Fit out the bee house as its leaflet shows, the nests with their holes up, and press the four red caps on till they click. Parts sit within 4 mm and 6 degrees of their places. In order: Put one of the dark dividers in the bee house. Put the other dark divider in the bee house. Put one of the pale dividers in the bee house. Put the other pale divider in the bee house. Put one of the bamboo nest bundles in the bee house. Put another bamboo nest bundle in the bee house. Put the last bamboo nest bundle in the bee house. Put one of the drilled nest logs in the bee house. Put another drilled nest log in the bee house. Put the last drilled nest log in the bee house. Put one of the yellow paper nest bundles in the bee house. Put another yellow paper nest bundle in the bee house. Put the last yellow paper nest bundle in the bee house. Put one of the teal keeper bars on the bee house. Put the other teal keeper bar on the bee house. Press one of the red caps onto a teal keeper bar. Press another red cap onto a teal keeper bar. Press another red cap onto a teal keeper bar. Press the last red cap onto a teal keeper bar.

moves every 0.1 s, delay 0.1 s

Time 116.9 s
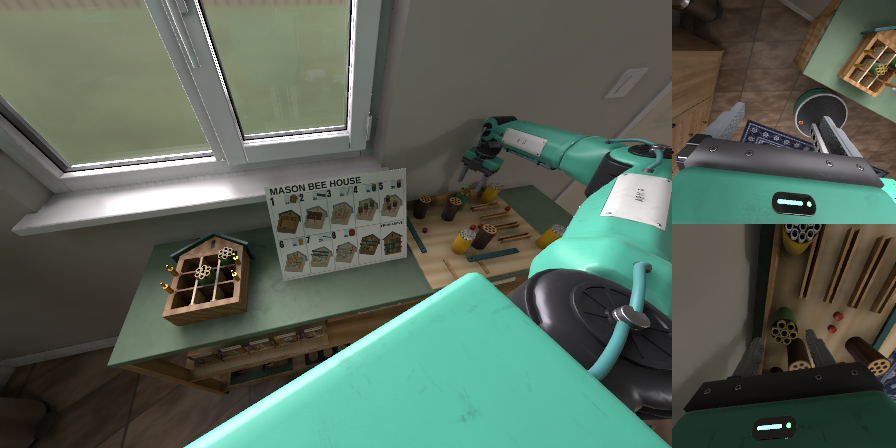C548 R624635418500600500556500417061e629559327 L335557266500600500588500548110e358510176 E472548

hold
hold
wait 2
R499498499
R498498499
hold
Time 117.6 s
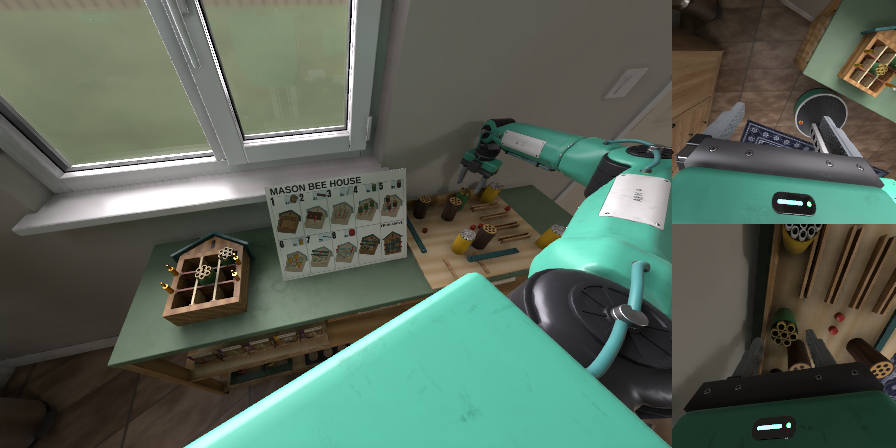C548 R624636418500600500556500417061e629559327 L335557266501600500588500548110e358510176 E472548

R499499498
hold
hold
R501506499
R501513499
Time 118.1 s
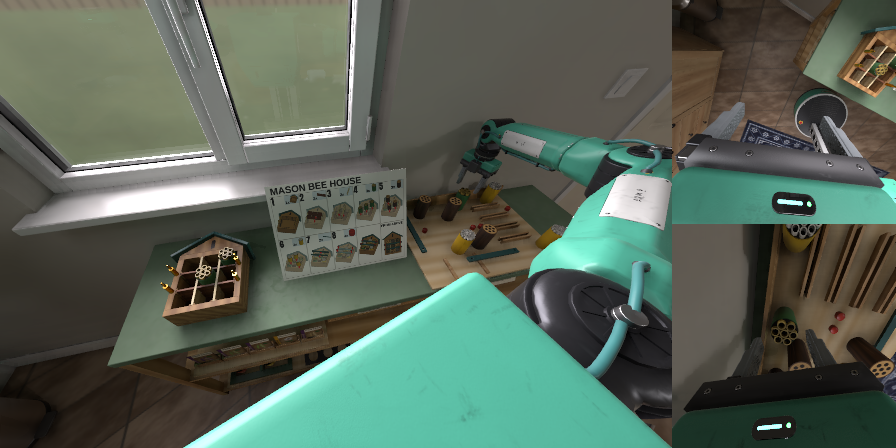C548 R624636418500600500556500417061e629559327 L335557266500600500588500548110e358510176 E472548

R500518499
R500519499
R501513498
R500506499
hold
